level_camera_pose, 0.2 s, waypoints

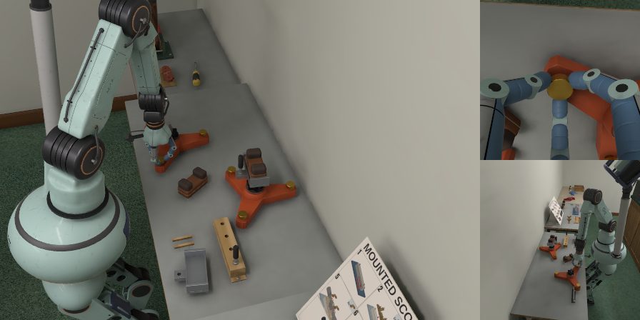R -260 1182 1317, 0 100 1, 19 -1 98, 22, tips 0 -19 145, 16 9 145, -17 10 145. Base. Camera 1237, 1 67 74, 100 -1 0
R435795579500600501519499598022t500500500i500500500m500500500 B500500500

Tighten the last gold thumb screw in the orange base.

R435795579500600501535499594006t500519489i475486482m525486483
